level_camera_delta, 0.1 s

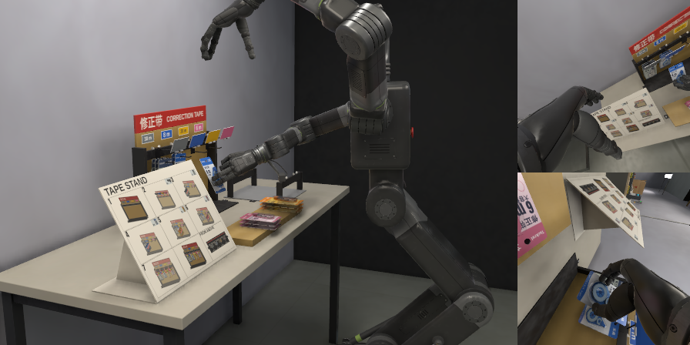R -132 380 1814, -80 50 33, -41 -5 -91, 44, tips 15 17 124, 24 75 125, 6 76 125, -10 43 56, -22 42 51. L -74 -25 1453, 0 100 0, 97 0 -26, 96, tips 15 12 123, 21 -106 124, 4 -106 125, -13 -107 122, -28 -104 102. Base. Camera 542, 0 19 98, 100 1 0

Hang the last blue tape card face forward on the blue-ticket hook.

R476496523507501518485t501525494i498487497m500487496r500500500l500500500 B500500500
